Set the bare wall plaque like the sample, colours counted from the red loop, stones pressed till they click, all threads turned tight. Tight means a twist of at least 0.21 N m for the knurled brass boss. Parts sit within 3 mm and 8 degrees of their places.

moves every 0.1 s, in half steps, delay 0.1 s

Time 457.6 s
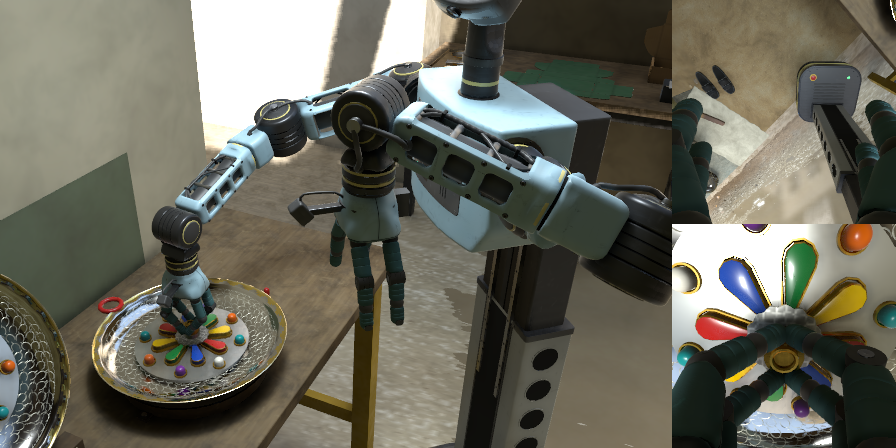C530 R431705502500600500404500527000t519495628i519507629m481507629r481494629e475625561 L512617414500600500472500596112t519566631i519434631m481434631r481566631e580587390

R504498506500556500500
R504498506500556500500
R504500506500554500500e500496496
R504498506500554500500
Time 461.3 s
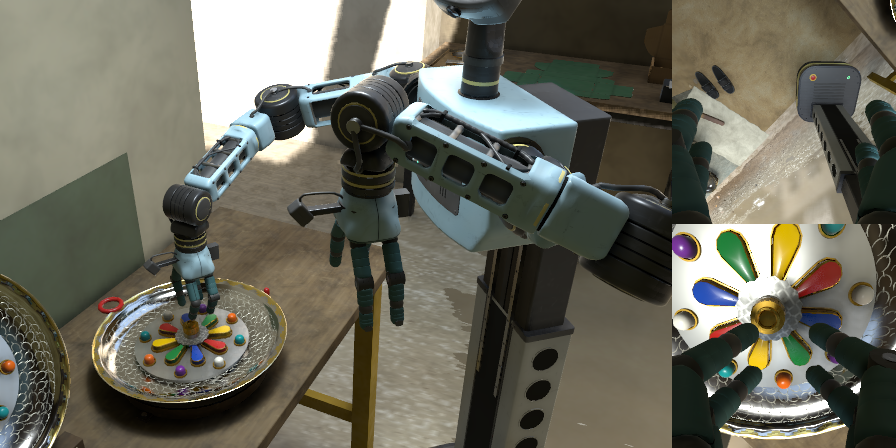C530 R434697510496600497442500581035t519475631i519526631m481525631r481474631e474620576 L512617414500600500472500596112t519566631i519434631m481434631r481566631e580587390

R580490648481482520500
R580506648480480522500
R579522645478480521500
R576546640478478521500
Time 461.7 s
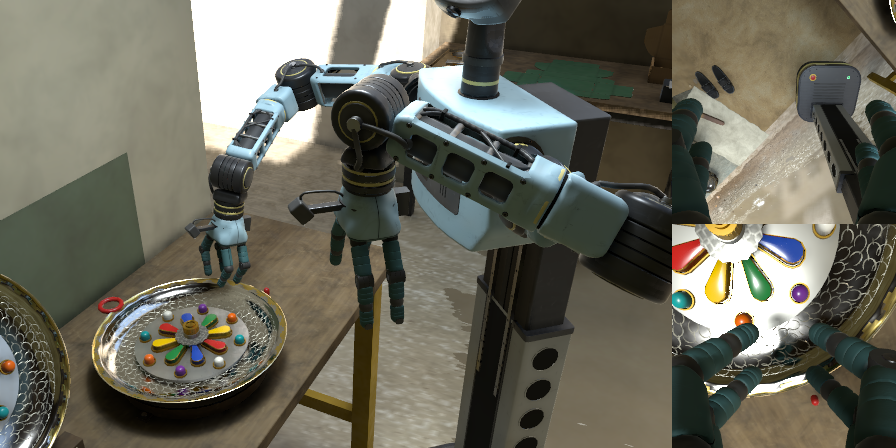C530 R445694533484598487434500575035t519475631i519526631m481525631r481474631e484616606 L512617414500600500472500596112t519566631i519434631m481434631r481566631e580587390

R570566629479480519500
R561586610480482518500
R548598587482484517500
R534592559486488512500
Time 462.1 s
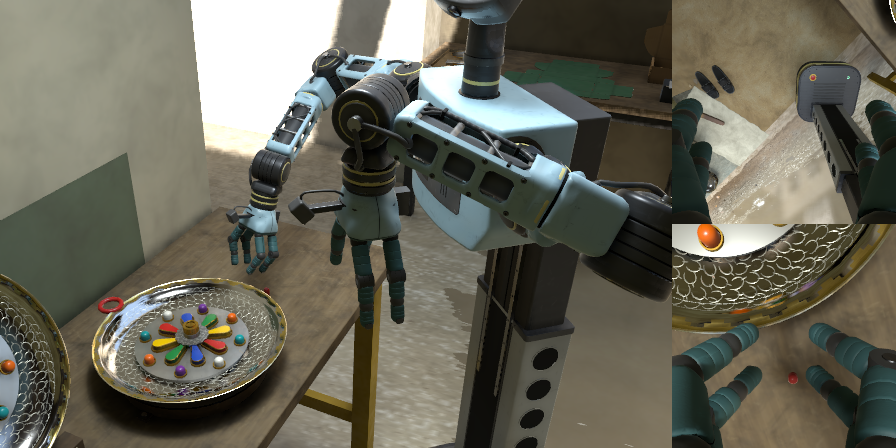C530 R456703553476593473426500568035t519475631i519526631m481525631r481474631e504616626 L512617414500600500472500596112t519566631i519434631m481434631r481566631e580587390

R521574537492492508500
R514550519
R507530509
hold
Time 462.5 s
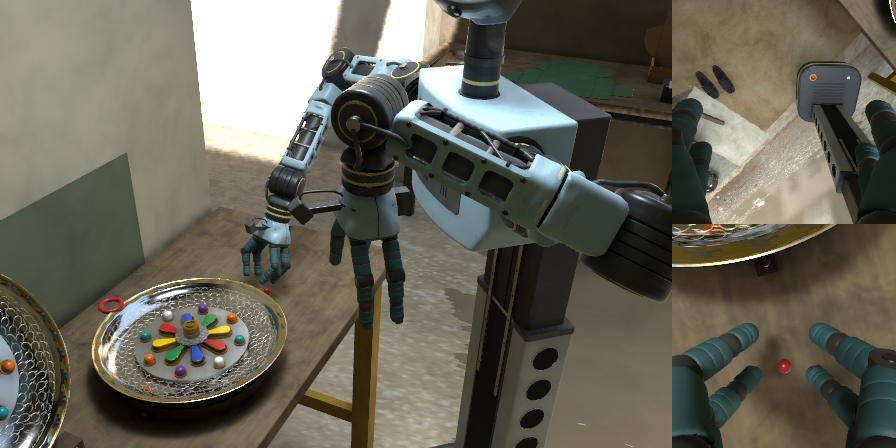C530 R459716560472590466423500563035t519475631i519526631m481525631r481474631e508618628 L511617414500600500472500596112t519566631i519434631m481434631r481566631e580587390

hold
hold
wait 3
R503498499
R502498496
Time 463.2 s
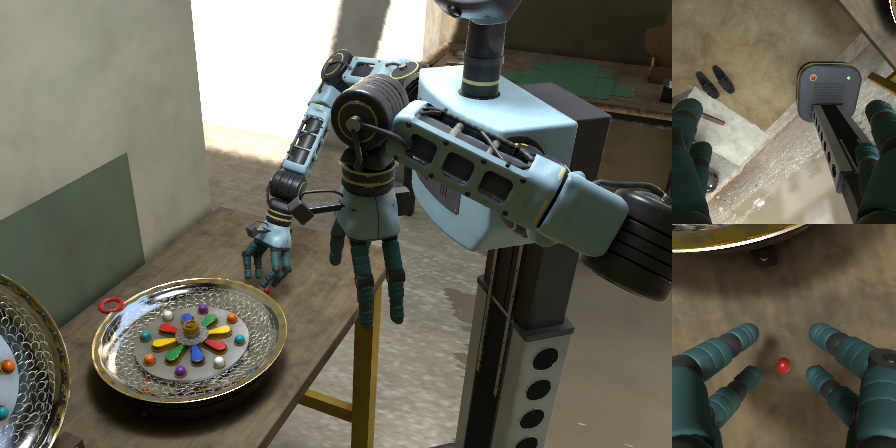C530 R460718561472590466423500563035t519475631i519526631m481525631r481474631e507618628 L512617414500600500472500596112t519566631i519434631m481434631r481566631e580587390

hold
hold
hold
R502500501
hold
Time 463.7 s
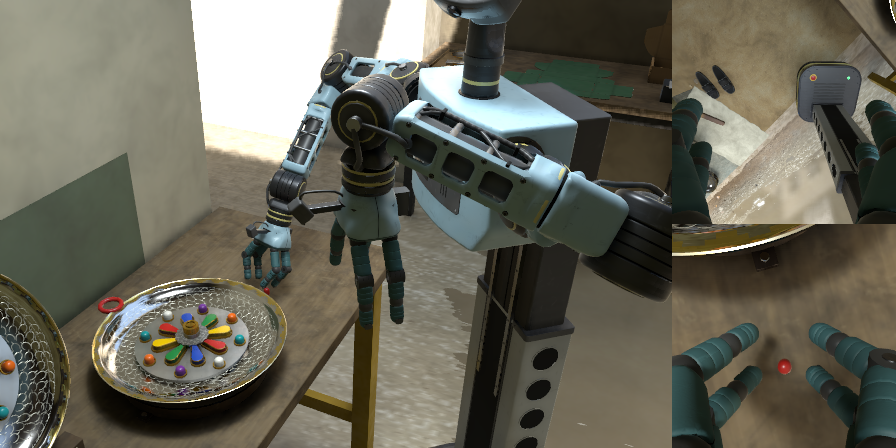C530 R460718560472590466423500563035t519475631i519526631m481525631r481474631e507618627 L512617414500600500472500596112t519566631i519434631m481434631r481566631e580587390

hold
R502520501t500505500i500495500m500495500r500505500
R501540498e475516481
R501546498t500505500i500495500m500495500r500505500
R501538498t500505500i500495500m500495500r500505500
R502524501t500505500i500495500m500495500r500505500
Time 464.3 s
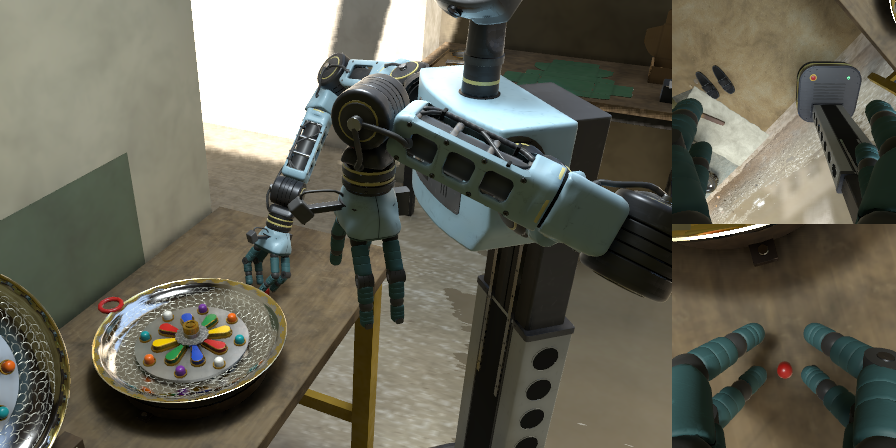C530 R460722560472590466423500563026t519479631i519521631m481521631r481479631e505620626 L512617414500600500472500596112t519566631i519434631m481434631r481566631e580587390

Rt500505500i500495500m500495500r500505500
Rt500505500i500495500m500495500r500505500
Rt500505500i500495500m500495500r500505500
Rt500505500i500495500m500495500r500505500
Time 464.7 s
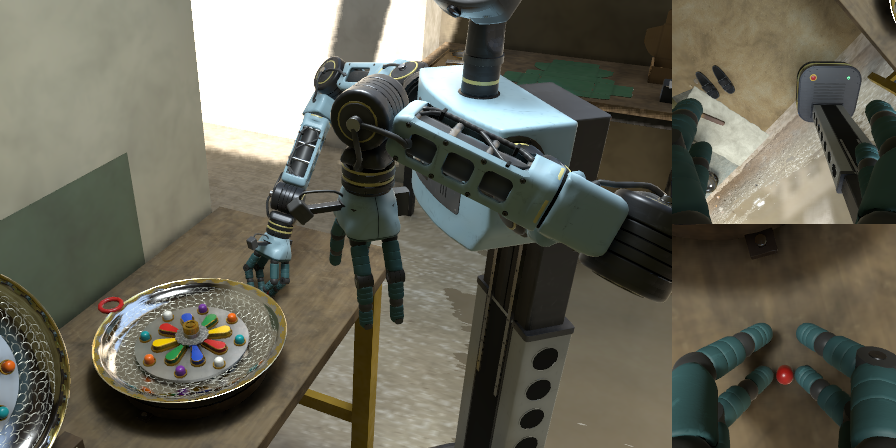C530 R460725560472590466423500563015t519485631i519516631m481516631r481484631e503621624 L512617414500600500472500596112t519566631i519434631m481434631r481566631e580587390

Rt500505500i500495500m500495500r500505500
Rt500505500i500495500m500499500r500500499
Rt500505500i500495500r500500499
Rt500505500i500495500m500500499
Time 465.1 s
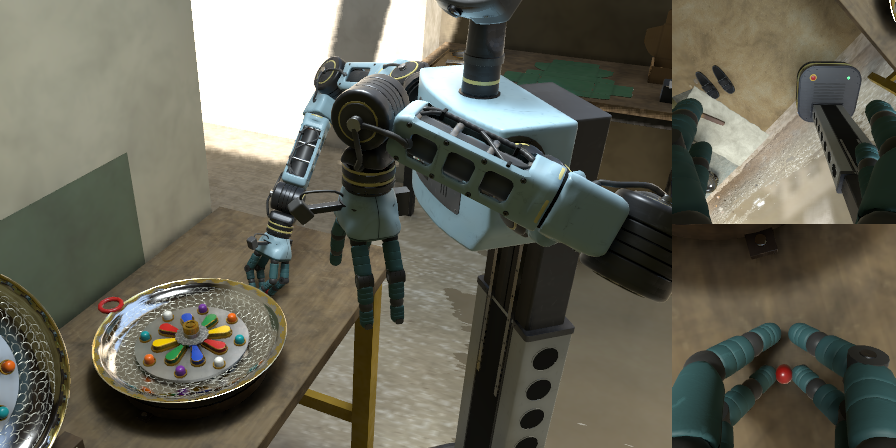C530 R460725560472590466423500563003t519491631i519510631m481513632r481486632e503621624 L512617414500600500472500596112t519566631i519434631m481434631r481566631e580587390

Rt500501499i500498499m500497499r500503499
Rt500503498i500494497m500491497r500508498
hold
R502498501t500507497i500490495m500487495r500513495
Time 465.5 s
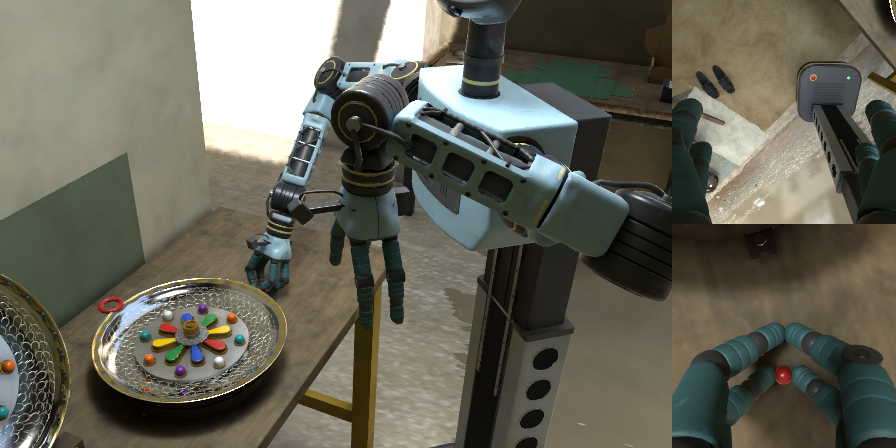C530 R460725560472590466423500563000t519494631i519507631m481513631r481486631e503621624 L512617414500600500472500596112t519566631i519434631m481434631r481566631e580587390

R502486501t500502499i500497498m500494498r500505498
R501468498i500497499r500505498
R496430490
R489396478
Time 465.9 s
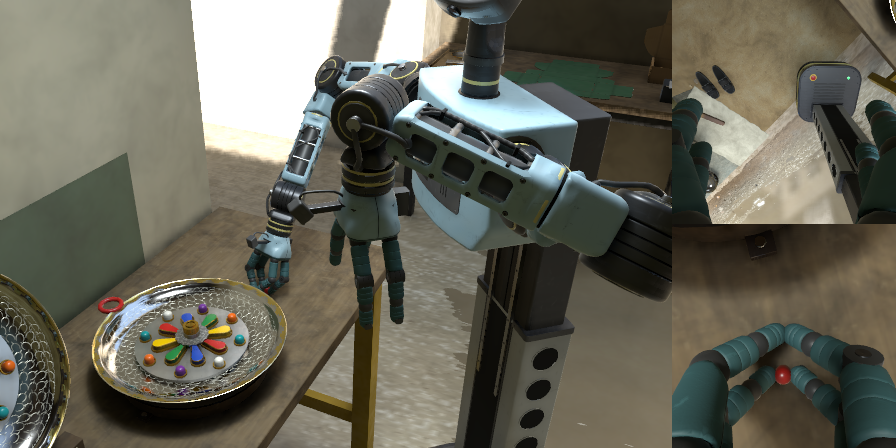C530 R459724560472590466423500563000t519494630i519507630m481512631r481486631e504621625 L511617414500600500472500596112t519566631i519434631m481434631r481566631e580587390

R481370457
R470360436
R459370410
R447386387e431486456
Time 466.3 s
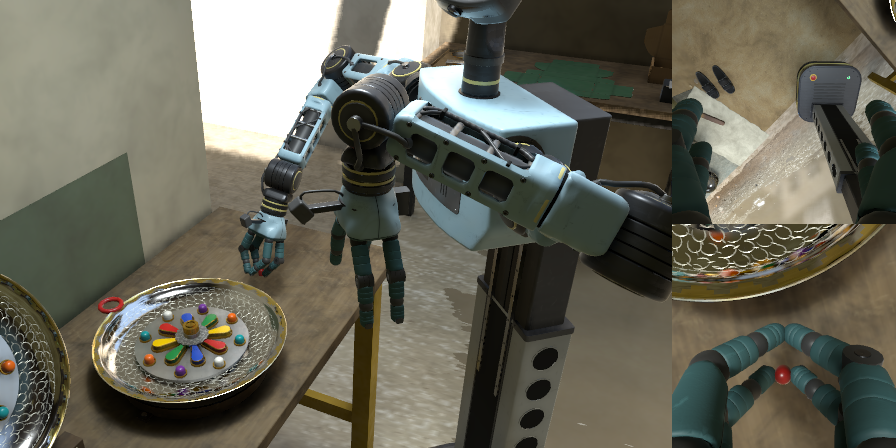C530 R457706555472590466423500564000t519494630i519507631m481512631r481486631e507616628 L512617414500600500472500596112t519566631i519434631m481434631r481566631e580587390

R437414370
R430438356
R426464348
R426486344
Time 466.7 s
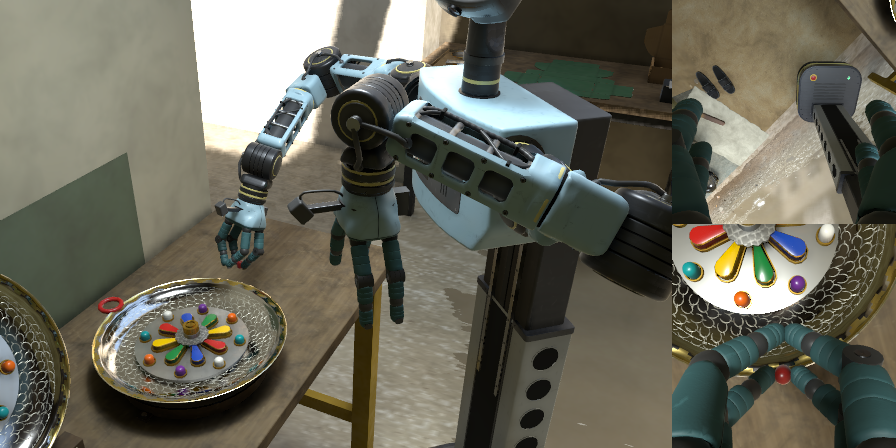C530 R447691536473590467423500563000t519494630i519507631m481512631r481486631e494615619 L511617414500600500472500596112t519566631i519434631m481434631r481566631e580587390

R428506345
R431524352e428526355
R443532375e448524370
R455536404
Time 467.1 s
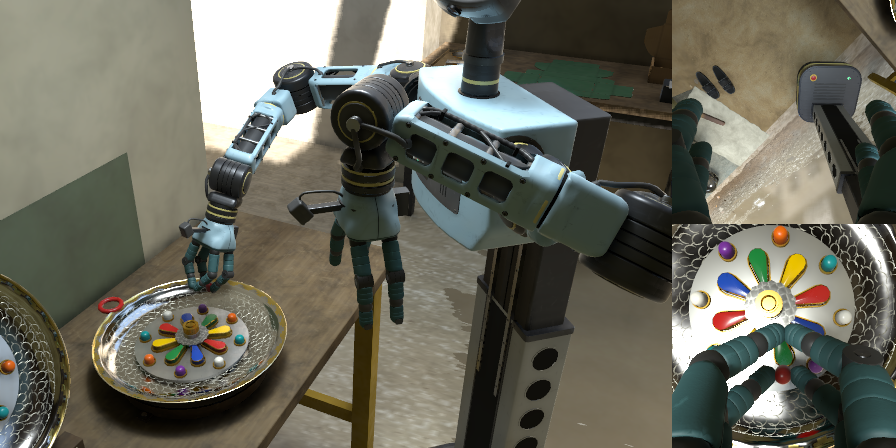C530 R435691512473590467423500563000t519494630i519507631m481512631r481486631e479618597 L512617414500600500472500596112t519566631i519434631m481434631r481566631e580587390

R474530442t500501499i500497498
R487522473
Rt500502499
Ri500497499
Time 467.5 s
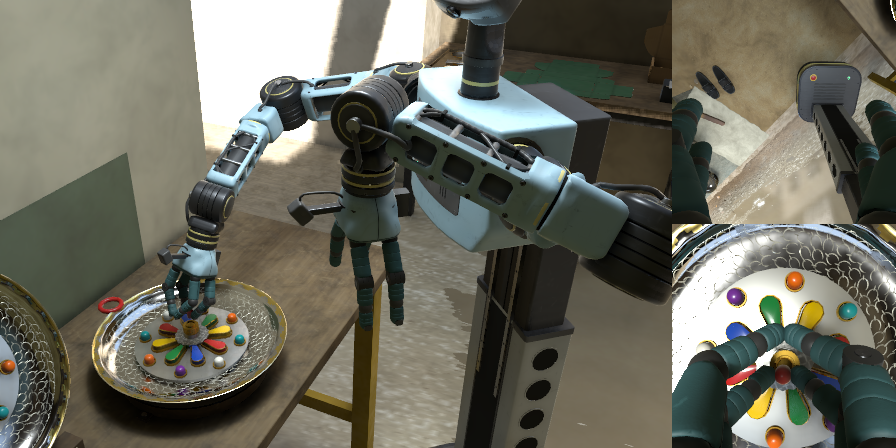C530 R430696499473590467422500563000t519494630i519507630m481512631r481486631e475621584 L512617414500600500472500596112t519566631i519434631m481434631r481566631e580587390

hold
hold
hold
hold
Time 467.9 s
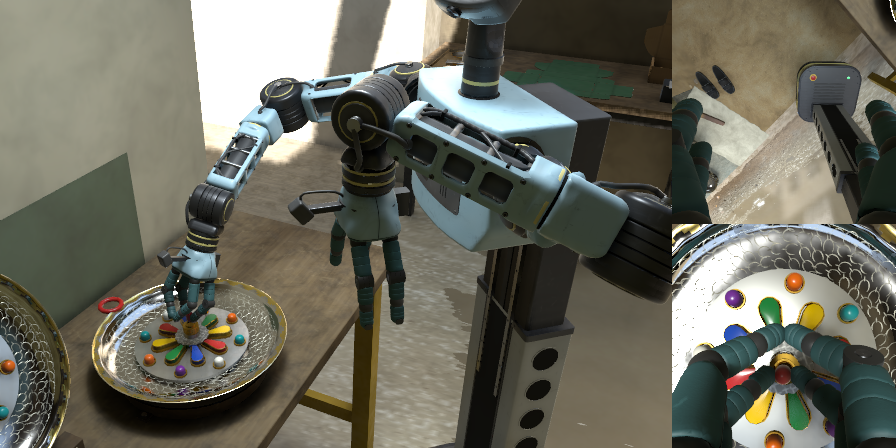C530 R429696499472590466423500563000t519494630i519507630m481512631r481486631e475621584 L512617414500600500472500596112t519566631i519434631m481434631r481566631e580587390

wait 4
R501504503
R500508504497500501500
R503514503
R503514503
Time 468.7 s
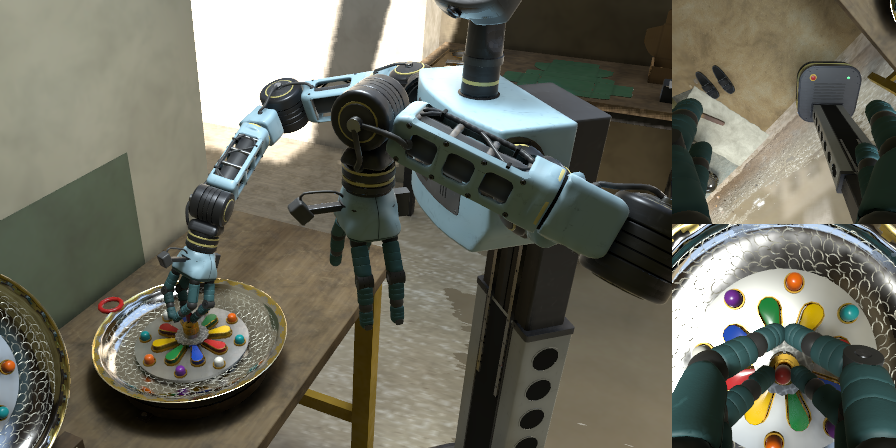C530 R429697499472590466423500563000t519494630i519507630m481512631r481486631e475622584 L512617414500600500472500596112t519566631i519434631m481434631r481566631e580587390

R503514503
R501510503
R501506503
hold
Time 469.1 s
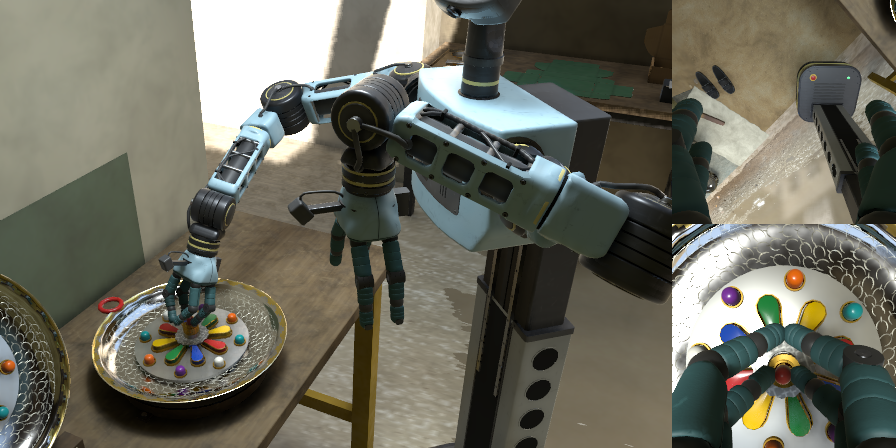C530 R429699500472590465423500563000t519494630i519507630m481512631r481486631e475623584 L512617414500600500472500596112t519566631i519434631m481434631r481566631e580587390

hold
hold
R502498501t500501500i500498499m500495498r500505498
R502496501t500496500i500503500m500499499r500502499
R502492501t500491501i500508501m500504500r500498500
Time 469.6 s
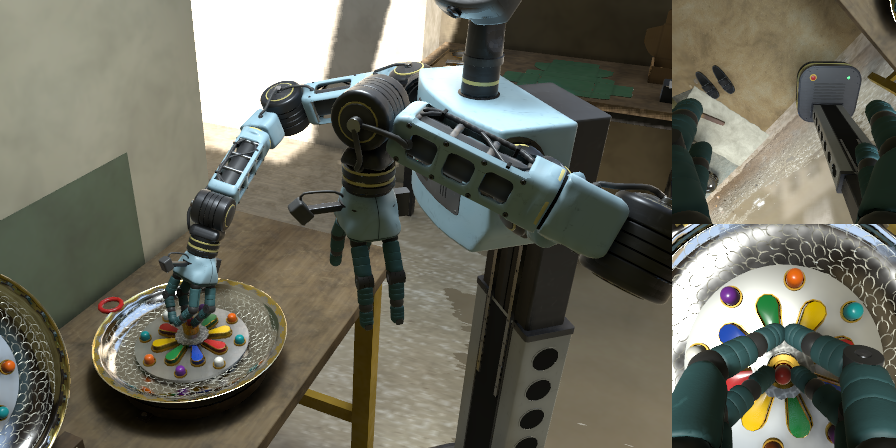C530 R429700500472590465423500563000t519494630i519507630m481512631r481486631e475623584 L512617414500600500472500596112t519566631i519434631m481434631r481566631e580587390

R501488503t500490501i500509501m500505500r500497500
R501478503r500497500
R501468503
R503472503i500502500
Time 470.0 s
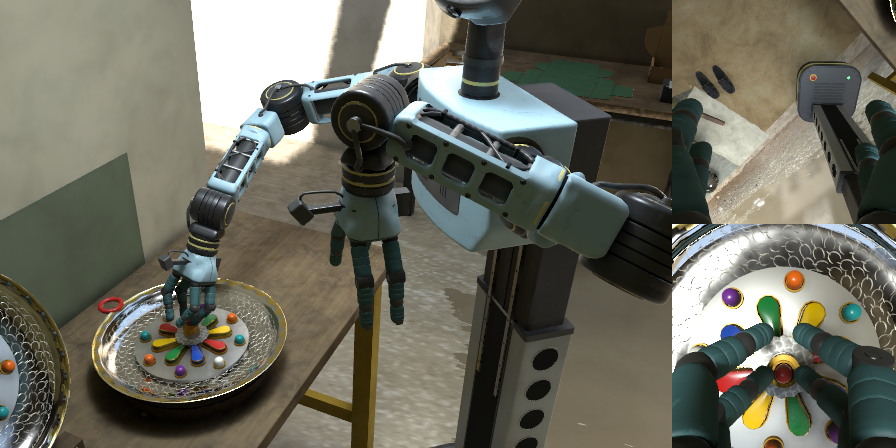C530 R429698500472589465423500563015t519484631i519515631m481516631r481484631e475623584 L512617414500600500472500596112t519566631i519434631m481434631r481566631e580587390

hold
hold
hold
hold
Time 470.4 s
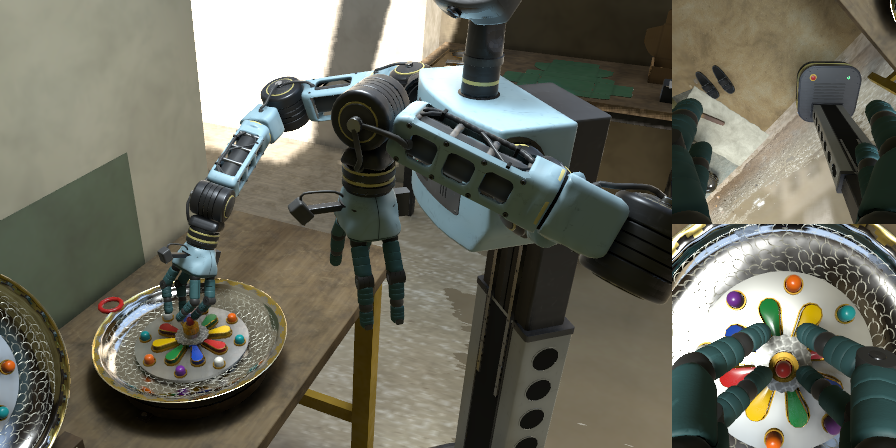C530 R429695500472590465423500563017t519483631i519517631m481517631r481483631e475621585 L512617414500600500472500596112t519566631i519434631m481434631r481566631e580587390

Rt500506500i500494500m500495500r500505500
R502498501501500498500
R500498500t500506500m500495500r500505500
Rt500506500i500494500m500495500r500505500
Rt500506500i500494500m500495500r500505500
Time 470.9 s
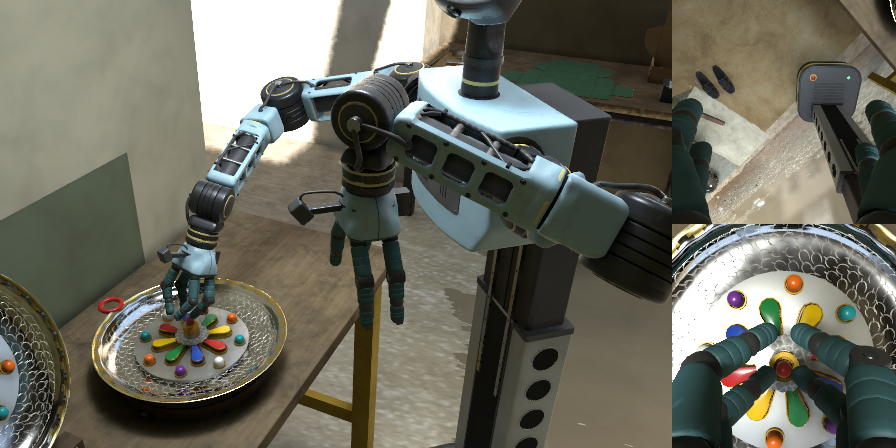C530 R429695500473590466423501563007t519489631i519512631m481513631r481487631e475621585 L512617414500600500472500596112t519566631i519434631m481434631r481566631e580587390

R501502503t500506500i500494500m500495500r500505500
R501506503i500495500m500495500r500505500
R501510503m500495500r500505500
R502514501t500505498i500493497m500495498r500505498
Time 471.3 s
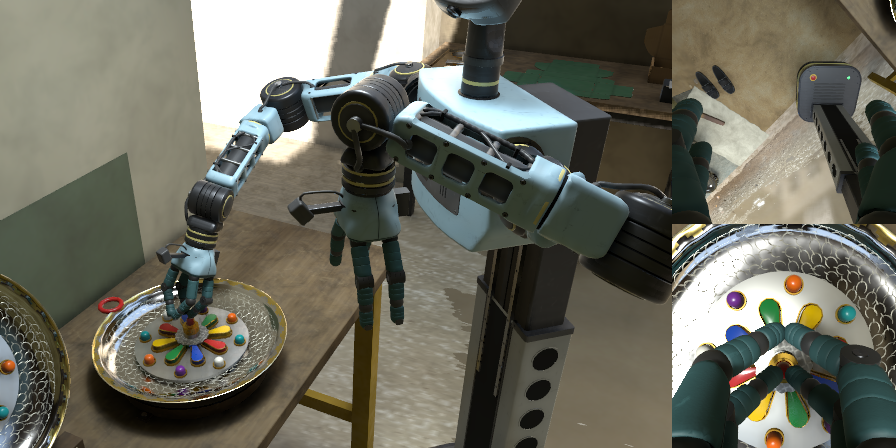C530 R429695499473590466423501563000t519494632i519508632m481508631r481492631e475621584 L512617414500600500472500596112t519566631i519434631m481434631r481566631e580587390

R504514502t500504498r500504498
R504514502i500494497r500503498
R503516503t500506498i500492497m500495498r500505498
R501518503m500495498
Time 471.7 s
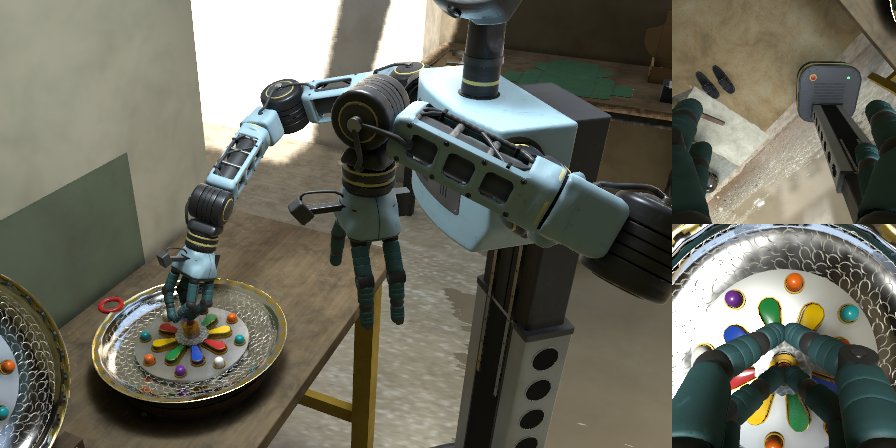C530 R429697499473590466423501563000t519494632i519507632m481506631r481494631e475622584 L512617414500600500472500596112t519566631i519434631m481434631r481566631e580587390

R501520503i500493497
R501524503
R501526503t500504497
R501530503
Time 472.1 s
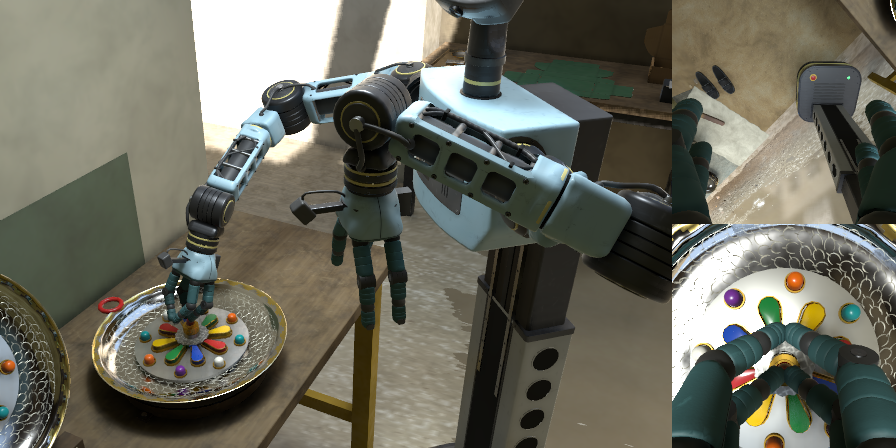C530 R429697499473590466423500563000t519495632i519507632m481507631r481494630e475623583 L512617414500600500472500596112t519566631i519434631m481434631r481566631e580587390

Ri500493497
R500530504i500494497
R498502504r500504499
Rt500504498
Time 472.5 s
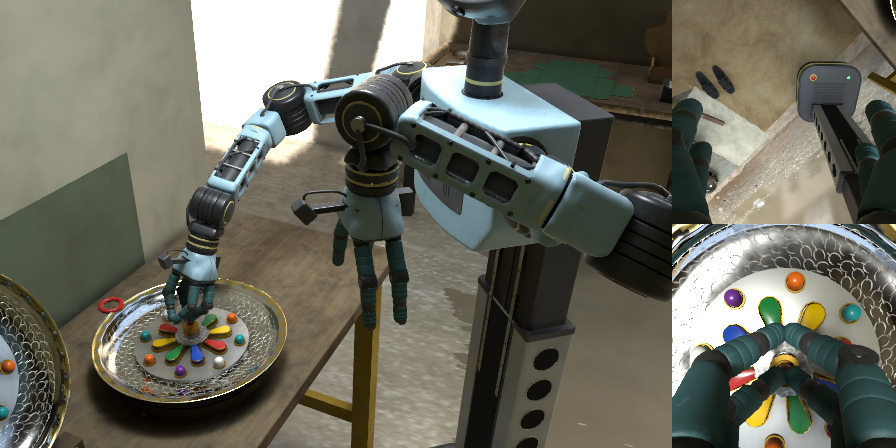C530 R429698499472590466423500563000t519495631i519507632m481507630r481494630e475623583 L512617414500600500472500596112t519566631i519434631m481434631r481566631e579587390

hold
hold
Rt500503498i500495497
hold
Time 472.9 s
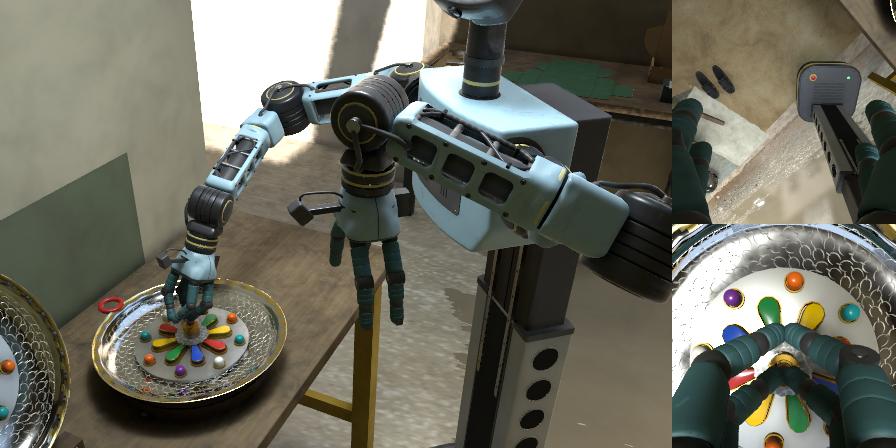C530 R429697499473590466423501563000t519495631i519507632m481506630r481493631e475623583 L512617414500600500472500596112t519566631i519434631m481434631r481566631e579587390

R503496503t500497501i500501500m500501501r500500501
R503482503500500500500t500473506i500525506m500524506r500477506
R513454505t500449503i500553503m500551503r500450503
R530418510t500443498i500558499m500557499r500444499
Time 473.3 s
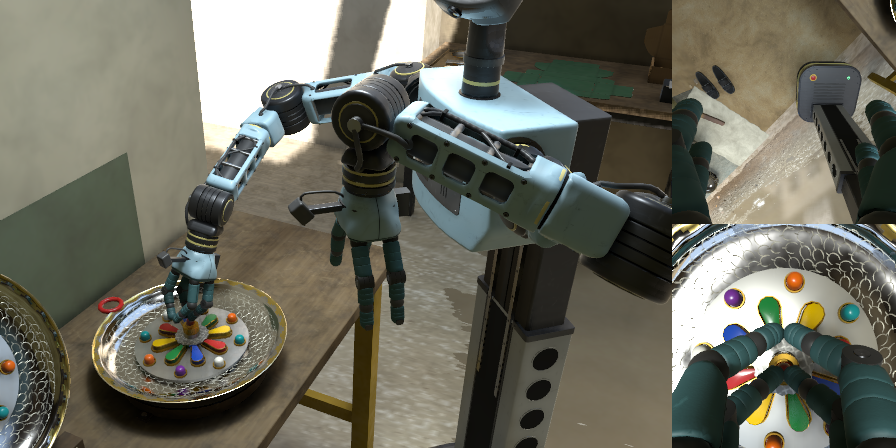C530 R429697500473590466423501563006t519489633i519510632m481510632r481490632e475623584 L512617414500600500472500596112t519566631i519434631m481434631r481566631e580587390

R555386518r500458495e505444550
R576364525502500501500t500482495i500521494
R594364530
R605376533
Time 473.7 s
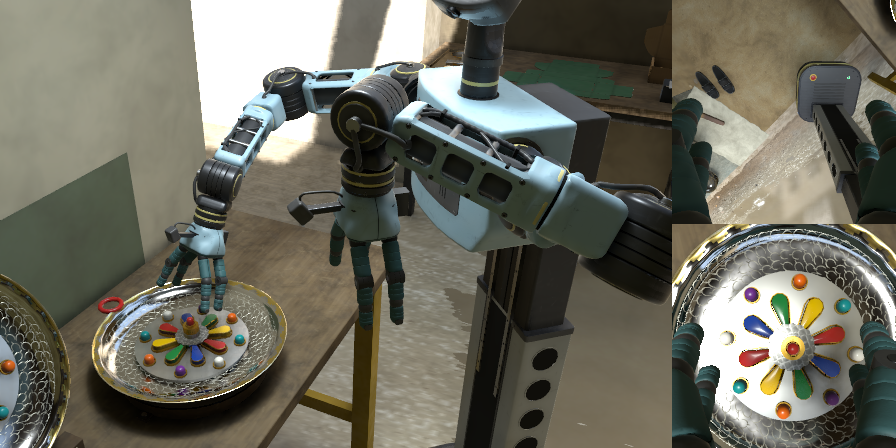C530 R435682501472590466423500563112t519433632i519565633m481563632r481437632e476616591 L512617414500600500472500596112t519566631i519434631m481434631r481566631e580587390

R594408530t500501500i500500499
R565444520
R534474512
hold
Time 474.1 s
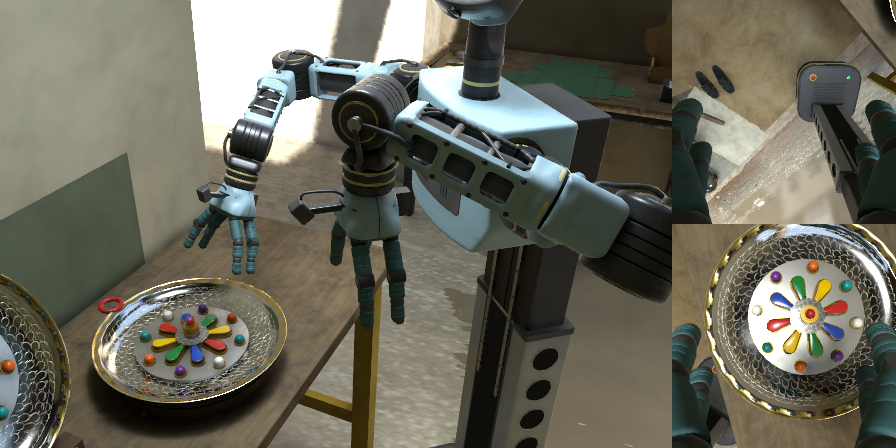C530 R449666506472590466423500563112t519433631i519567631m481566631r481434631e479609599 L512617414500600500472500596112t519566631i519434631m481434631r481566631e580587390

R506496502500500500500
hold
hold
hold
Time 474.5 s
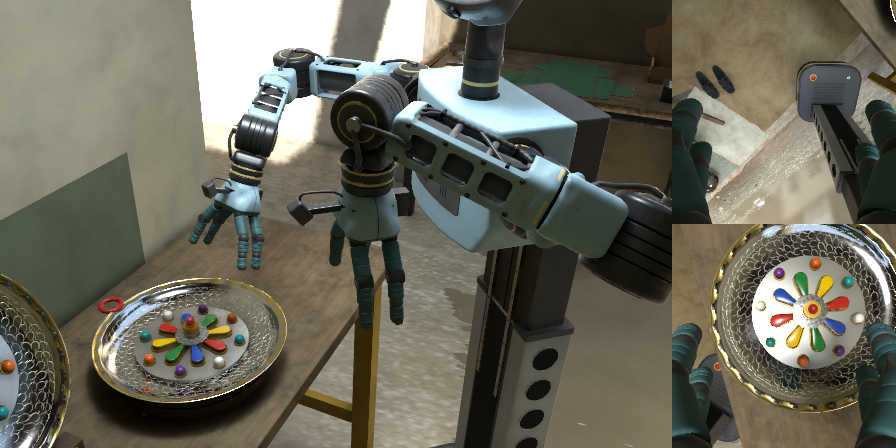C530 R451664506472590467423500563112t519434631i519566631m481566631r481434631e480609600 L511617414500600500472500596112t519566631i519434631m481434631r481566631e580587390

R501500503
hold
hold
hold
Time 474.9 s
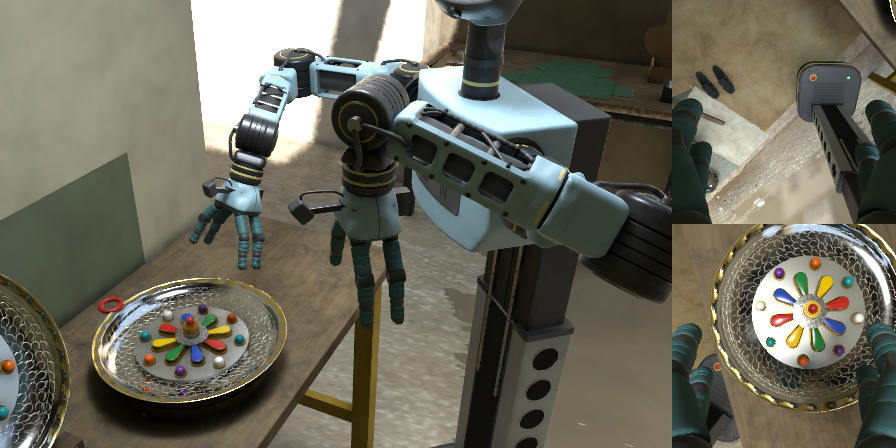C530 R451664506472590467423500563112t519434631i519566631m481566631r481434631e480609600 L512617414500600500472500596112t519566631i519434631m481434631r481566631e580587390

hold
hold
hold
hold
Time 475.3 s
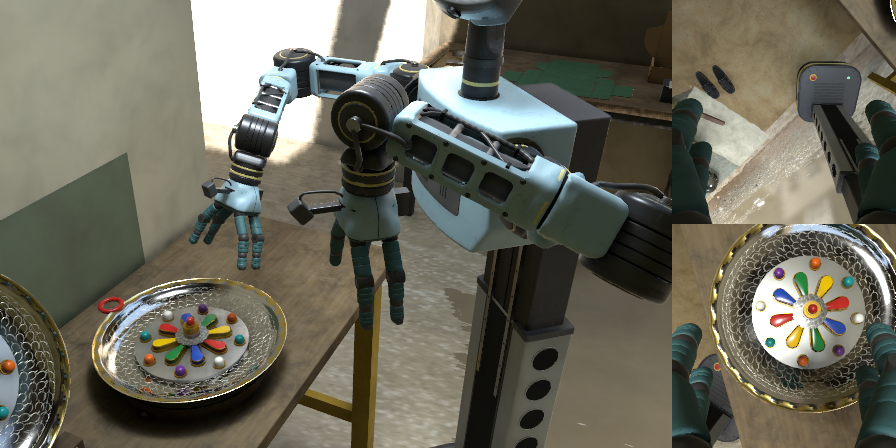C530 R451665506472590467423500563112t519434631i519566631m481566631r481434631e480609600 L512617414500600500472500596112t519566631i519434631m481434631r481566631e580587390

done
